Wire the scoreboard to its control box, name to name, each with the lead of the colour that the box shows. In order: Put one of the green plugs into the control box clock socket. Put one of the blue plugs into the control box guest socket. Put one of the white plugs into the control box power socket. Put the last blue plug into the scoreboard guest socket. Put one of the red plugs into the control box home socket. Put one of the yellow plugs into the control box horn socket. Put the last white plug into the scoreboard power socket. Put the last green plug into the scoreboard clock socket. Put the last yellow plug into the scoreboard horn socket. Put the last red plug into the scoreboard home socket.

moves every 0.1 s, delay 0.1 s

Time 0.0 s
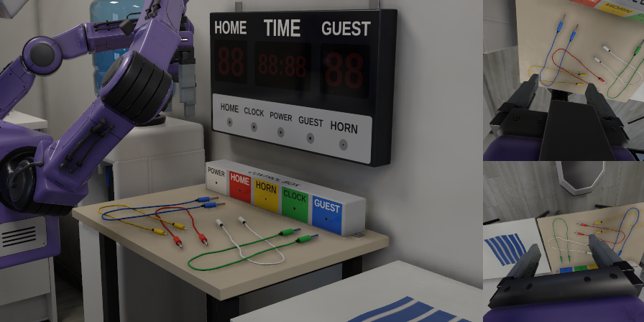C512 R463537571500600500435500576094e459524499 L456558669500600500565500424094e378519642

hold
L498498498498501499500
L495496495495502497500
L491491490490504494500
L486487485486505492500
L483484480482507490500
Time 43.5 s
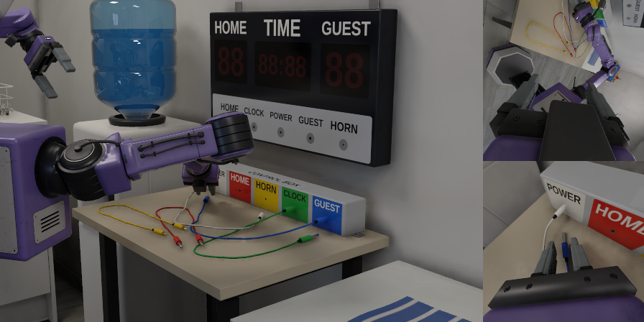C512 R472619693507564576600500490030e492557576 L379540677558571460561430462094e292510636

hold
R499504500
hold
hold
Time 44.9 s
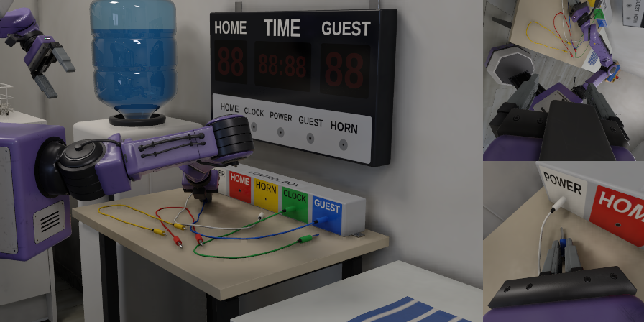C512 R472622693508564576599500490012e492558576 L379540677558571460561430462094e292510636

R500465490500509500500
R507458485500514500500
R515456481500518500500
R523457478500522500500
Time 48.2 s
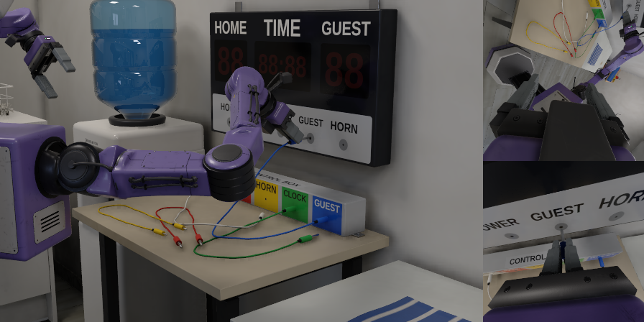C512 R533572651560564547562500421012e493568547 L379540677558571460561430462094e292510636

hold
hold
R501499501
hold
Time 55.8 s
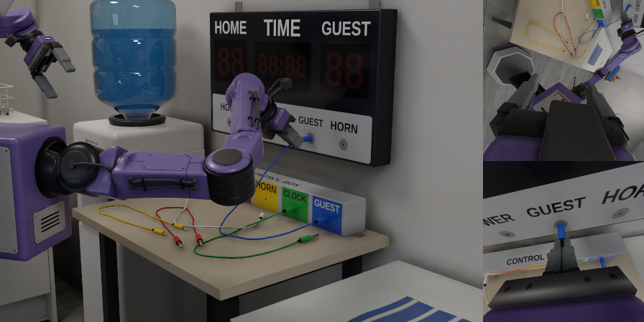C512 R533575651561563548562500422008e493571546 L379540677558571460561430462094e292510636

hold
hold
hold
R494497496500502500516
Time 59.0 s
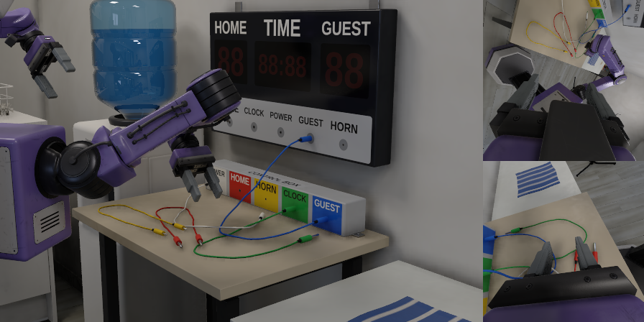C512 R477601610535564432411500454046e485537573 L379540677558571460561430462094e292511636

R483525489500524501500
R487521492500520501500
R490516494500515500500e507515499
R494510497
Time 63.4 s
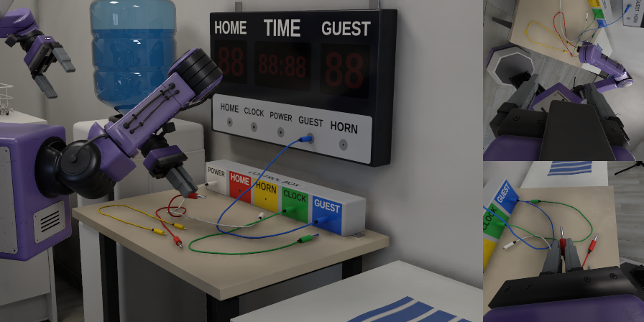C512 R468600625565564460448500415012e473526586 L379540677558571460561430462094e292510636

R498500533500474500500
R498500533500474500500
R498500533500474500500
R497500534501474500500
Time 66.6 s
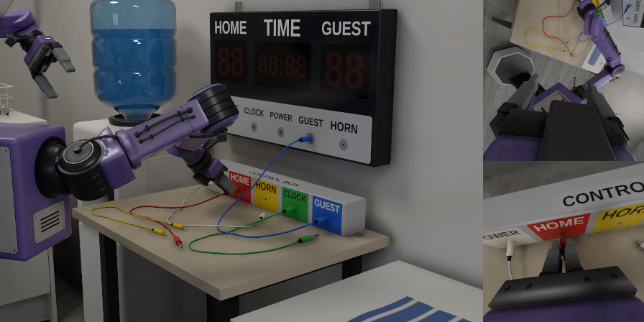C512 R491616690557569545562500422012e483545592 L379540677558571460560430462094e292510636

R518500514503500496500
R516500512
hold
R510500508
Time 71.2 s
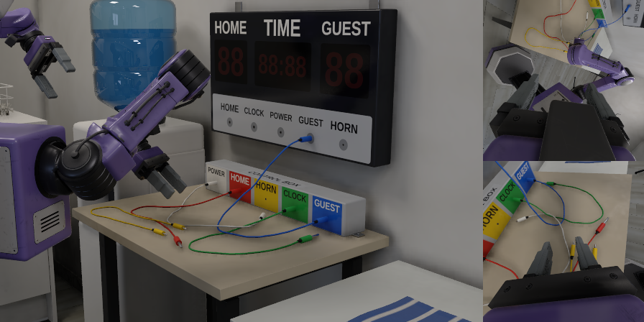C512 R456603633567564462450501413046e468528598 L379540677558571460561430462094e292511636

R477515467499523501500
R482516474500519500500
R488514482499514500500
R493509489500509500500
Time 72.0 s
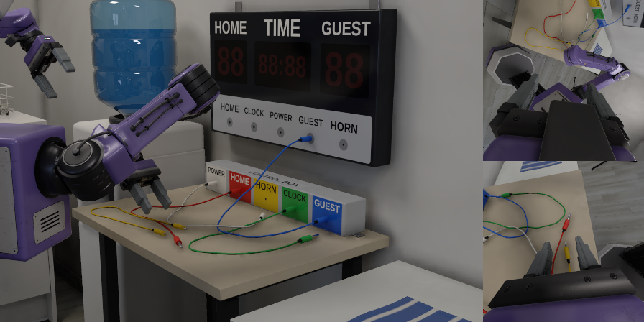C512 R448609621552565444427500432046e473535599 L379540677558571460561430462094e292511636

R500505500500499500484
R500511500500498500500
R500520499499497500500
R501527499499497500500
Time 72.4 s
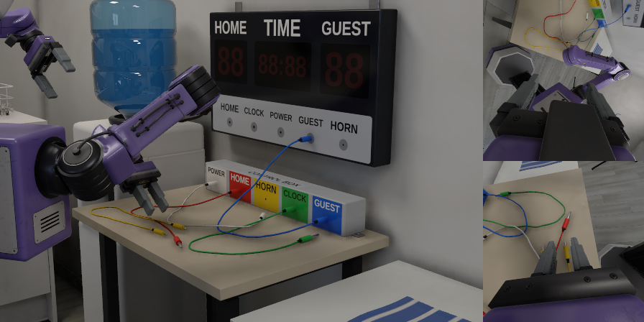C512 R448612621553564445428500430030e473537601 L379540677558571460561430462094e292511636

R501529499500497500500
R501527500
R500521500
R500515500
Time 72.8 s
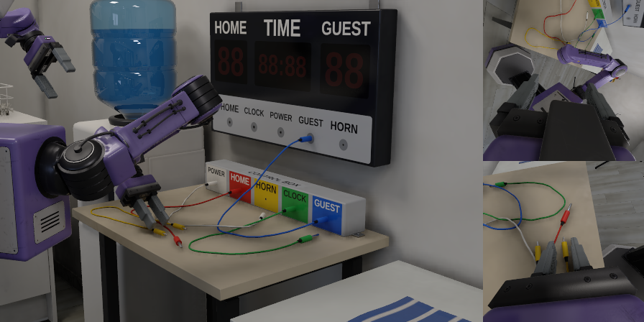C512 R448620621555564446430500429030e474542604 L379540677558571460561430462094e292511636

hold
hold
hold
hold
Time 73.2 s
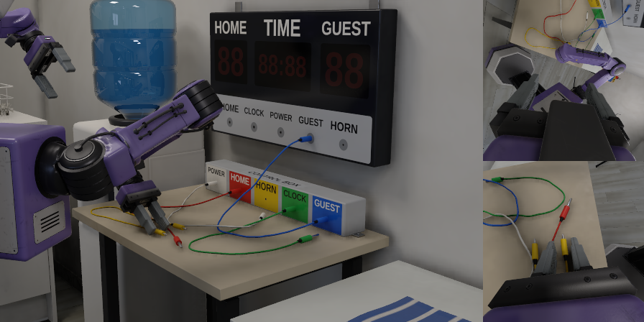C512 R448622621555564446430500429030e474544605 L379540677558571460561430462094e292511636

R500500500500500500470
hold
hold
hold
hold
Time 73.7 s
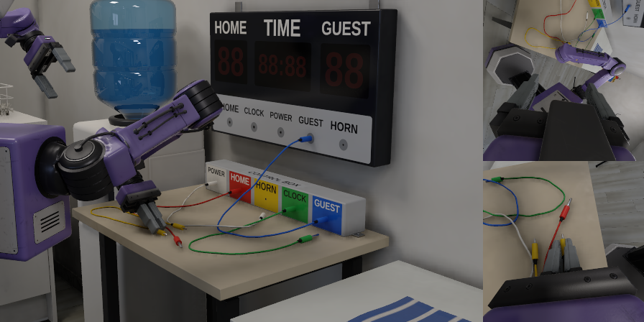C512 R448622621555564446430500429010e474544605 L379540677558571460561430462094e292511636

hold
R500494500500498500500
R500486500500496500500
R502474502500492500500
R505465506500488500500
R510462511500483500500
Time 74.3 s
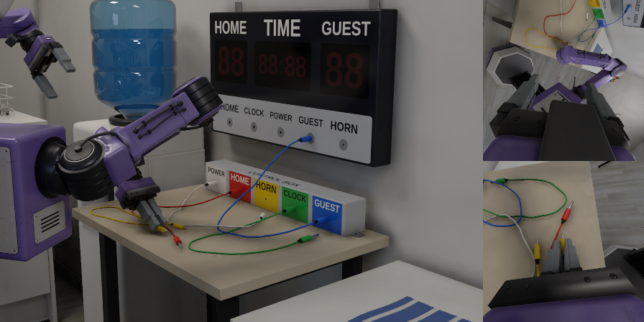C512 R449618621557565449434500425010e473538602 L379540677558571460561430462094e292511636

R514464517499479499500
R517467521499476499500
R519470524500475499500
R521472525500474500500
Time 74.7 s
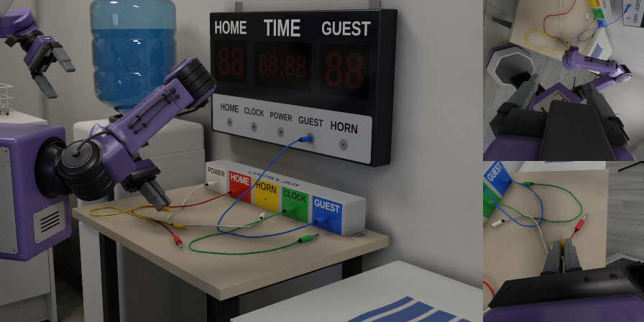C512 R452608625566564461449499414010e470530598 L379540677558571460560430462094e292511636

R522475525500474500500
R525482525500474499500
R528489525500474499500
R531496524500474499500
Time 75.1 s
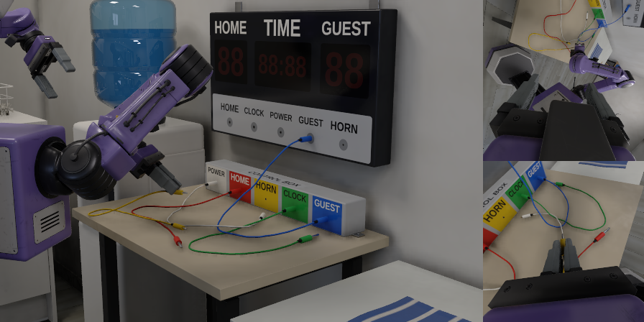C512 R460599634575564483478499402010e470524589 L379540677558571460560430462094e292511636

R533500524500473500500
R535503524500473500500
R535503524500473500500
R534504524501474500500
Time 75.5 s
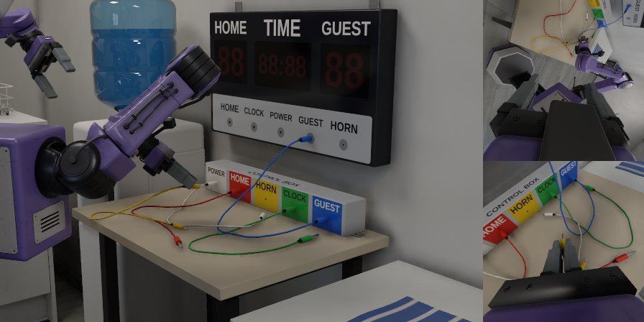C512 R469599641576564502504499400010e474525582 L379540677558571460560430462094e292511636

R533505524501474500500
R533505524501474499500
R534506524501474499500
R537512524500476499500
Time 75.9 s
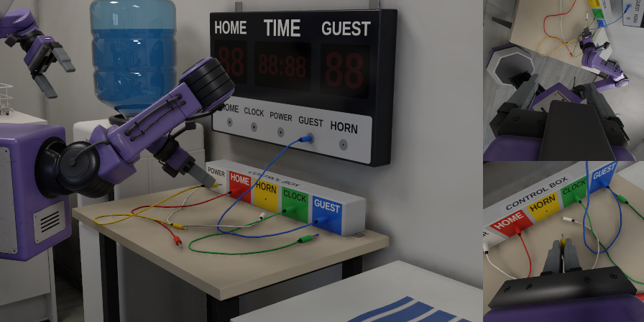C512 R480600649573565524531500405010e482531572 L379540677558571460560430462094e292511636

R540519525500479500500
R544528526500482500500
R547535527500485500500
R544535525500489500500
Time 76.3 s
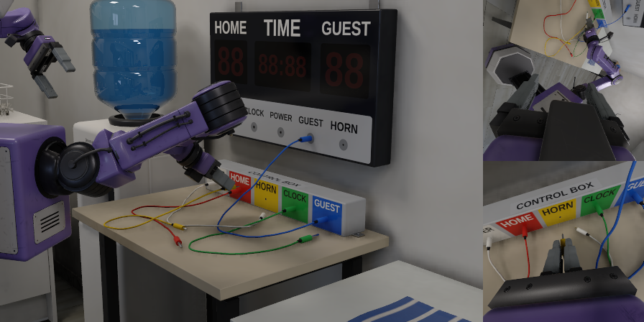C512 R492605657565564540553499415010e488542563 L379540677558571460560430462094e292511636

R538530521501493500500
R527520515501496500500
R517512510
hold
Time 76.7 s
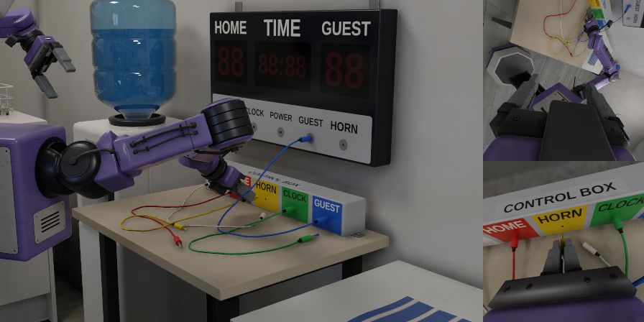C512 R505615665560564547562499421010e491549564 L379540677558571460561430462094e292511636

R504502503
hold
hold
hold
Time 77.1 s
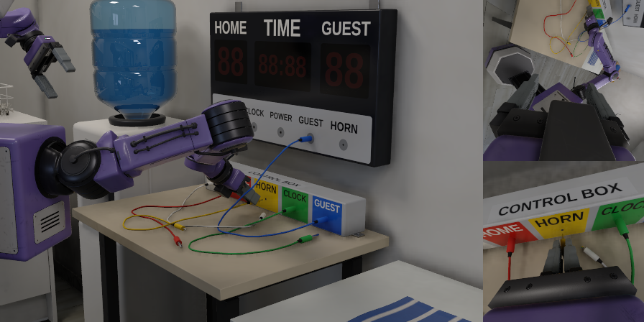C512 R506616666560564548562500422010e491549564 L379540677558571460561430462094e292511636

hold
R504499502
R508499504
R512499508
R515500510501500499500
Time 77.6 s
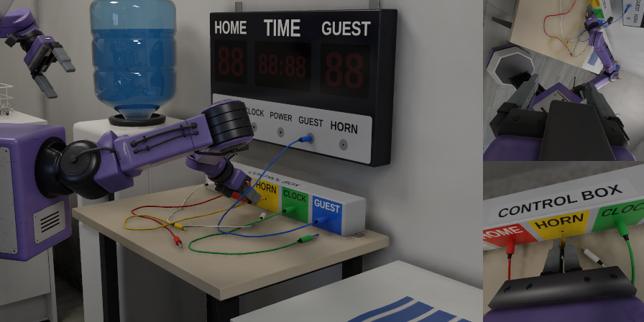C512 R508616667560564547562500422010e491549565 L379540677558571460561430462094e292511636

R516500512502500498500
R516500512502500497500
R513500510502500497500
hold
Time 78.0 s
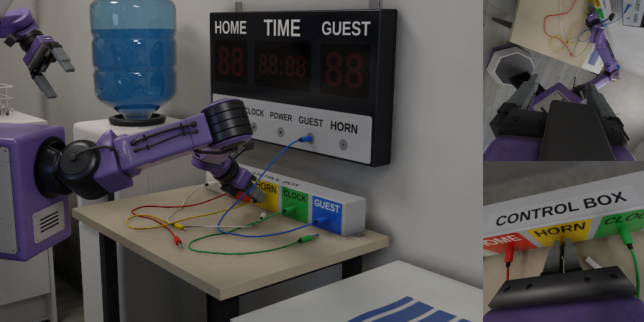C512 R511616669561564548562500422011e491549567 L378539677558571460560430462094e292511636

hold
hold
hold
R504500503501500499500
R500500499500500501500
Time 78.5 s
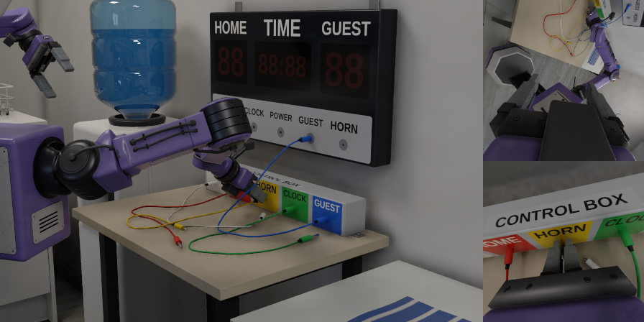C512 R511616669561563548562500422010e491549567 L378539676558571460560430462094e292511636

R499500499
hold
R499500499
hold
hold
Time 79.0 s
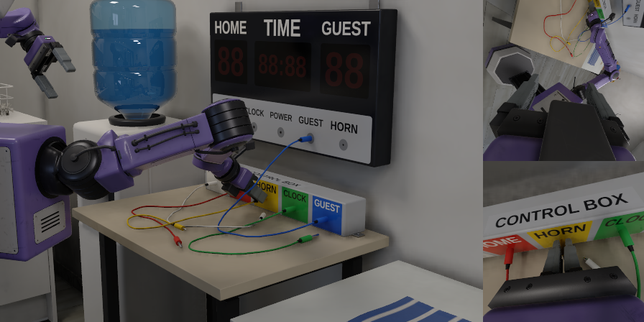C512 R511616669560564548562500422010e491549567 L379540677558571460561430462094e292511636

R499500499499500501520
hold
hold
R500499500500500500500
hold
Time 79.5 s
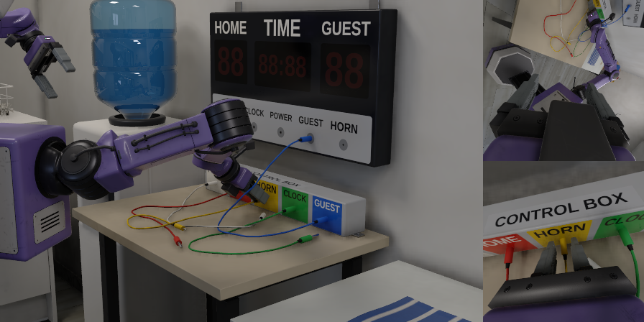C512 R511616669560564547562500422030e491549566 L379540677558571460561430462094e292511636

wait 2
R497494498500497500516
R494488496500494500500
R491478492500489500500
R488471488500484500500e506537455
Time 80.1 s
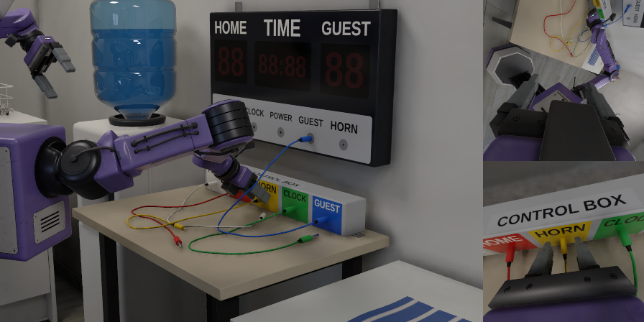C512 R510614669558564550565500424046e492551562 L379540677558571460561430462094e292511636

R490474485500480500500e507573447
R492482485500477500500e500603451
R498493485500475500500e490607460
R503501484500475500500e482589468
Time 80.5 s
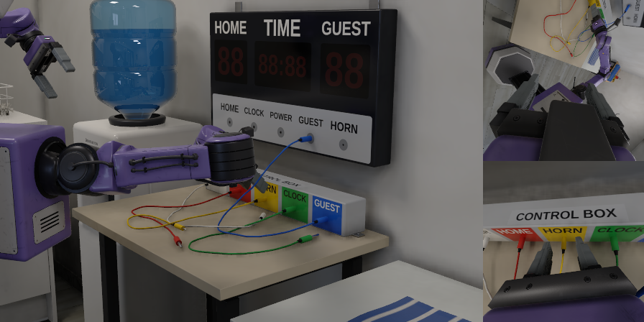C512 R507606664548565559577500437046e493567549 L379539677558571460560430462094e292511636

R508505482500475500500e480561471
R510506480500476499500e481540473
R510506480501477499500e483527476
R509505481501478499500e486519482
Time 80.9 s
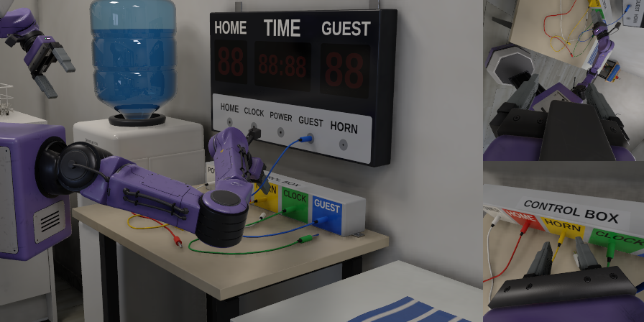C512 R508607660530565570592500460046e488591540 L379540677558571460561430462094e292510636

R507504485501482500500e489514487
R505502489500487500500
R503501494500492500500
hold
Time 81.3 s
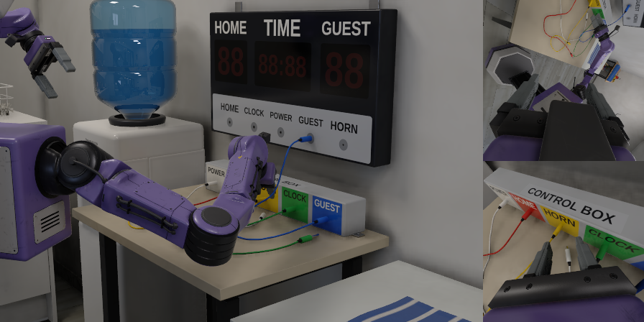C512 R511609654515564575598500480046e484596534 L379540677558571460561430462094e292510636

hold
hold
hold
hold
R500505500500501500484
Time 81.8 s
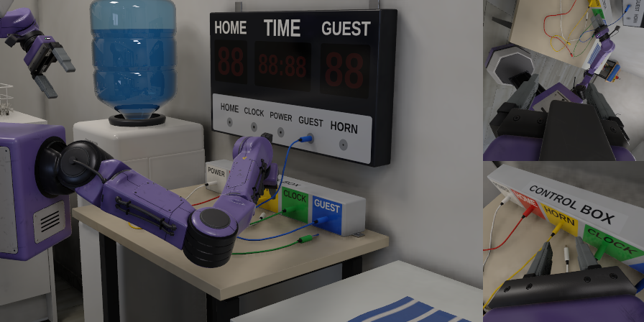C512 R511609654512564575599500484046e484597534 L379540677558571460561430462094e292510636

R499511500500502500500
R499520500500504499500
R499527499500505499500
R499529499
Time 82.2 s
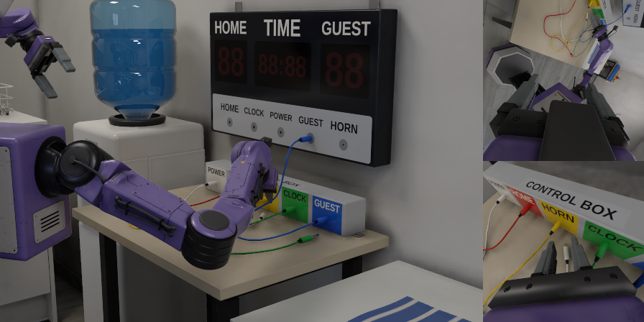C512 R511614654515564575598500480030e483598533 L379540677558571460561430462094e292510636

R499527499500503500500
R499521500
R500516500
hold
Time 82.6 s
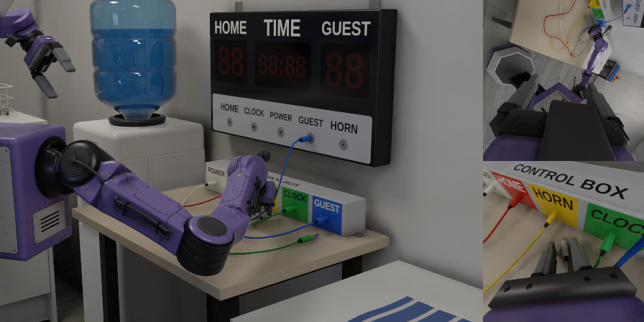C512 R511621654517564575598500478030e482600532 L379540677558571460561430462094e292510636

hold
hold
hold
hold
R500500500500500500470
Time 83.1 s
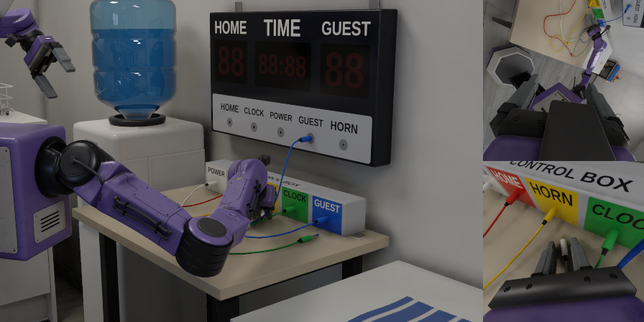C512 R511622654517564574597500478030e481601532 L379540677558571460561430462094e292510636

hold
hold
hold
hold
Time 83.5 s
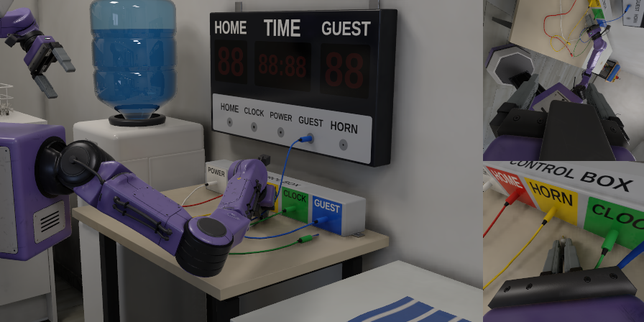C512 R511622654517564574597500478011e481600532 L379540677558571460561430462094e292510636

hold
R498495499500501500500
R497488498500503500500
R495476496500506500500
R494466496500509500500
R492459497500513500500
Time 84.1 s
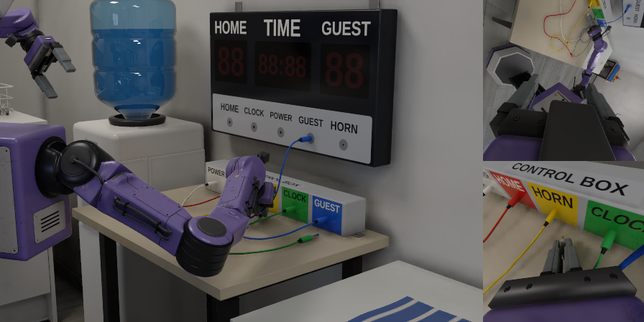C512 R510618653520564574597500474011e482599532 L379540677558571460561430462094e292510636

R493456500500517500500
R494455502501520500500
R495455504501522500500
R495455504501523500500
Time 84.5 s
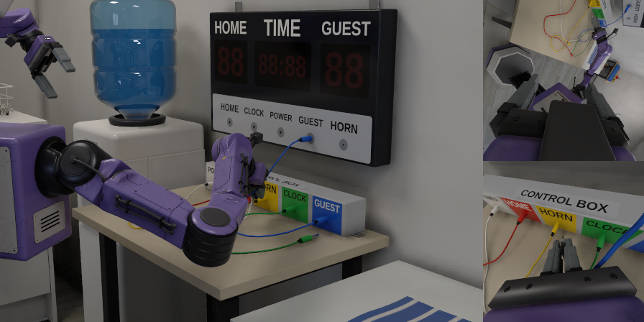C512 R508605653533564569590500457011e486593535 L379540677558571460561430462094e292510636

R496455505500524500500
R498456509500523500500
R502456515500521499500
R508457525500517499500
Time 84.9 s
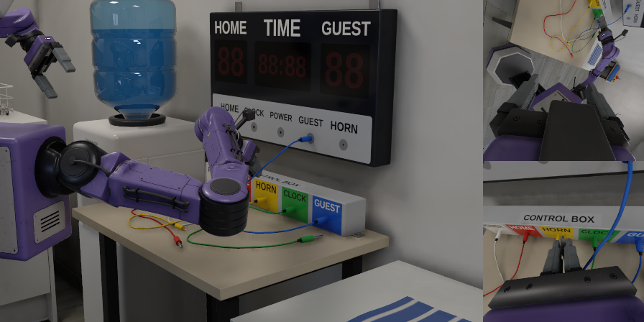C512 R507592654547564560579500438011e491581541 L379540677558571460561430462094e292510636

R513458533500514500500e504429542
R518459539500511500500
R519463541500509500500
R518470537501506500500
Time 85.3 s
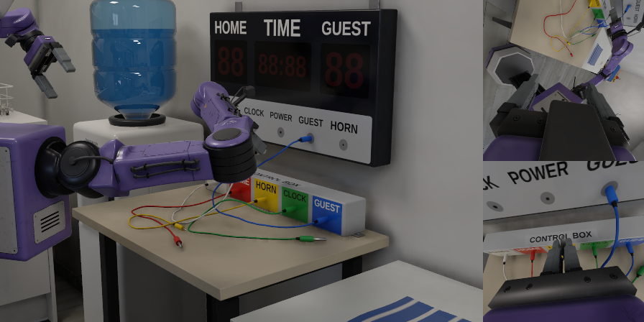C512 R511580663557565551567499425011e493559554 L379540677558571460561430462094e292511636

R516479530
R513488520501502500500
R510494512
hold
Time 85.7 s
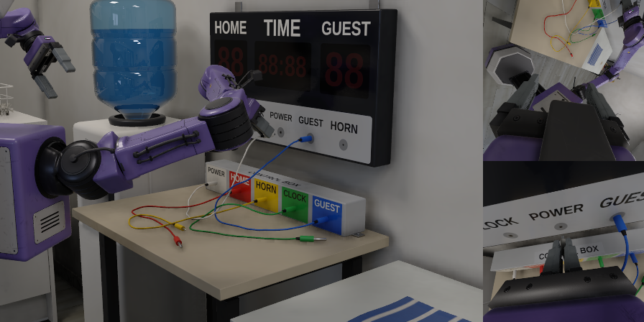C512 R516572673560565547562500422011e491548564 L379540677558571460561430462094e292511636

R503500502
hold
hold
hold
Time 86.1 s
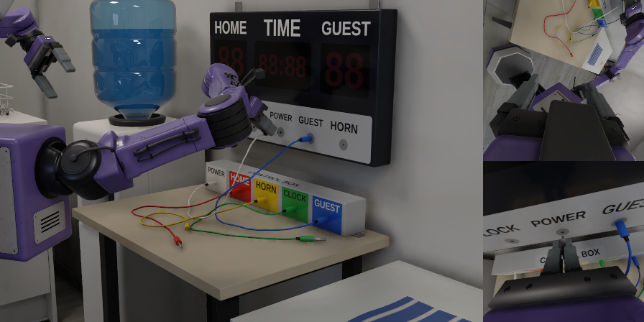C512 R517571675560564547562500421011e490547566 L379540677558571460561430462094e292511636

R502500501
R504500502
R506499504
R508499505500499500500
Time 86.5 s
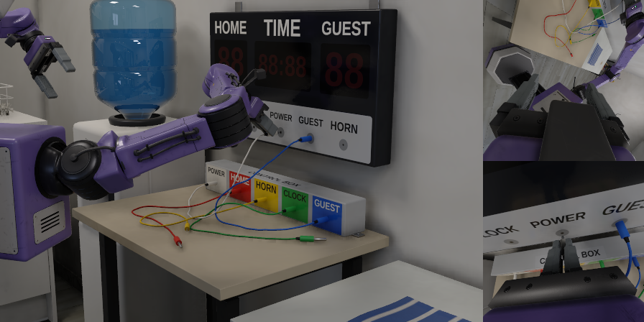C512 R518571675560564547562500421011e490547566 L379540677558571460561430462094e292511636

R508499506
R507500506
hold
hold
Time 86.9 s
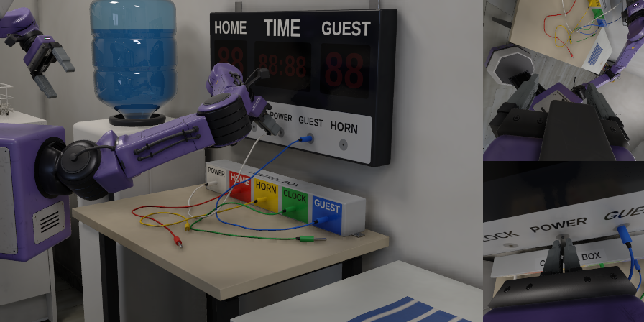C512 R520571676559565547562500422011e490547567 L378539677558571460560430462094e292511636

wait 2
R506500504501500498500
R509501506502500497500
R512501508503500496500
R513502510503500496500
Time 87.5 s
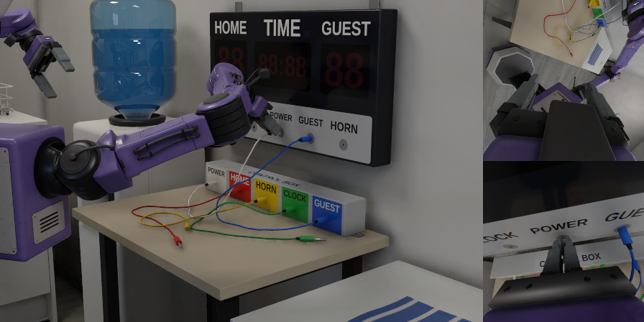C512 R521571677560564548562500422011e490547568 L378539677558571460560430462094e292511636

R512502509
hold
hold
hold
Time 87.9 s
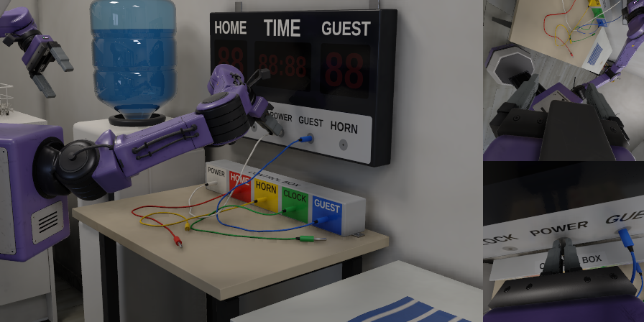C512 R521571678561563548562500422011e490547569 L378539676558571460560430462094e292511636

R505501503501500499500
R500500499500500501500
R499500499499500501500
hold
hold
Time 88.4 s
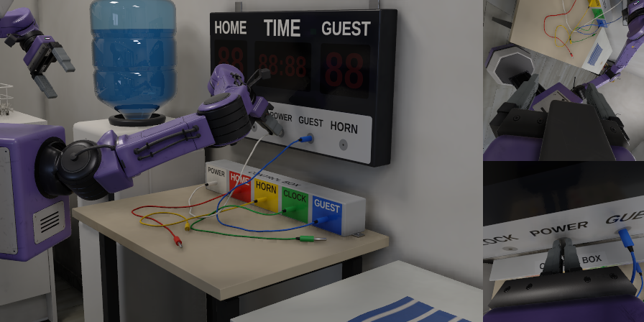C512 R521571678560564548562500422011e490547568 L379540677558571460561430462094e292511636

hold
hold
R499500499500500501519
hold
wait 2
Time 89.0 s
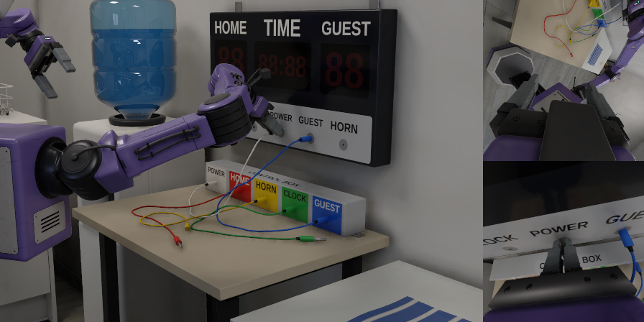C512 R521571678560564548562500422011e490547568 L379540677558571460561430462094e292511636

hold
hold
hold
hold
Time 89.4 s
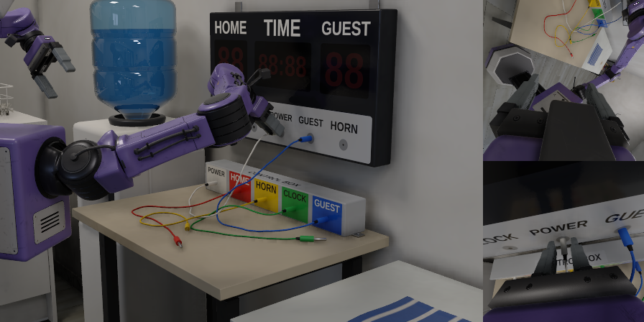C512 R521571677560565548562500422030e490547568 L379540677558571460561430462094e292511636

R495497496500500500516
R488494491500501500500
R478489480500503499500
R470487469500506500500
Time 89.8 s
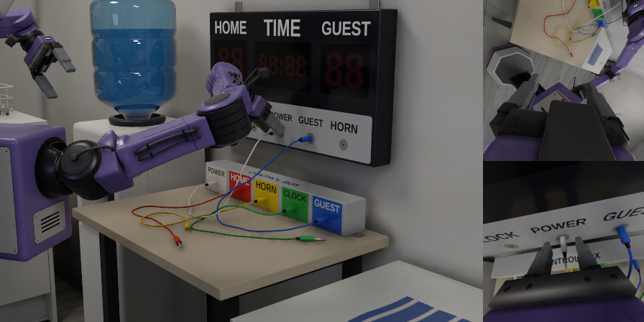C512 R519570676560564547562500421046e490547567 L379540677558571460561430462094e292511636

R467488457500509500500
R469493448500511500500e504513474
R478503442500514500500e507527473
R489513438500516500500e508540473
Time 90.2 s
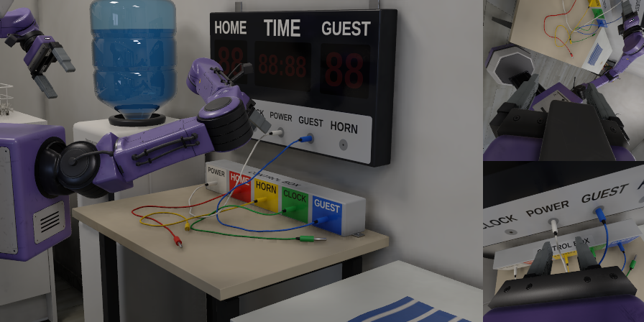C512 R509567660565564541553500415046e491550558 L379540677558571460560430462094e292510636

R501523437499517501500e507549472
R511529437499518501500
R516533437499518500500
R519536437500518500500
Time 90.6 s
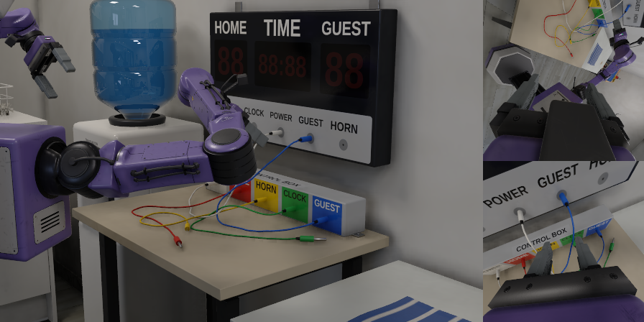C512 R511575641571564528537500407046e493566548 L379540677558571460560430462094e292511636

R519537437500518500500
R519538437500518500500
R520538438499518500500
R521538441499518500500
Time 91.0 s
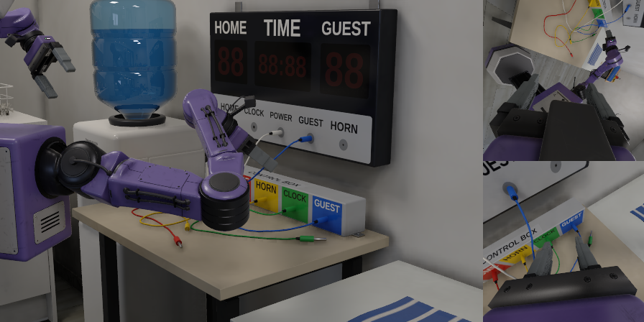C512 R516585624575564517522501402046e491581540 L379540677558571460561430462094e292511636

R526539450499518500500
R532541462499518500500
R538542477499517500500
R540542489499515500500
